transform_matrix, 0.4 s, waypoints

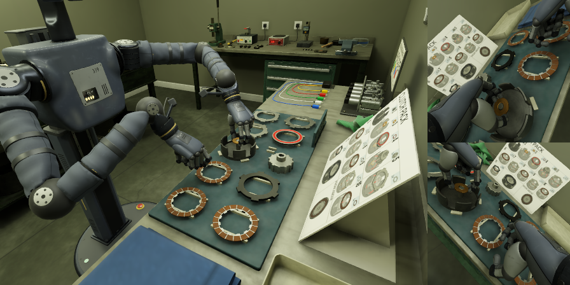R 496 -15 59, -8 8 -99, 98 19 -6, 19, tips 17 23 106, 17 70 107, 7 43 74, -10 41 66, -21 39 59. L 568 185 61, 0 -2 -100, -83 56 -2, 35, tips 15 -21 124, 24 -71 125, 6 -71 125, -10 -43 56, -22 -42 51. Base. Camera 856 -522 513, -41 75 -52, 89 45 -6
right matrix: -0.182 0.980 -0.076 0.496 0.979 0.187 0.076 -0.015 0.088 -0.061 -0.994 0.059; gripper: 0.019; thumb: 0.017 0.023 0.106; index: 0.017 0.070 0.107; middle: 0.007 0.043 0.074; ring: -0.010 0.041 0.066; little: -0.021 0.039 0.059
left matrix: -0.561 -0.828 0.004 0.568 -0.827 0.561 -0.025 0.185 0.019 -0.017 -1.000 0.061; gripper: 0.035; thumb: 0.015 -0.021 0.124; index: 0.024 -0.071 0.125; middle: 0.006 -0.071 0.125; ring: -0.010 -0.043 0.056; little: -0.022 -0.042 0.051
base: 0.000 0.000 0.000

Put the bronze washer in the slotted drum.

right index: 0.017 0.071 0.107; little: -0.021 0.039 0.060
left matrix: -0.561 -0.828 -0.005 0.568 -0.827 0.561 -0.025 0.185 0.023 -0.010 -1.000 0.033; gripper: 0.020; thumb: 0.016 -0.039 0.120; index: 0.023 -0.062 0.123; middle: 0.006 -0.062 0.122; ring: -0.011 -0.043 0.056; little: -0.021 -0.042 0.051
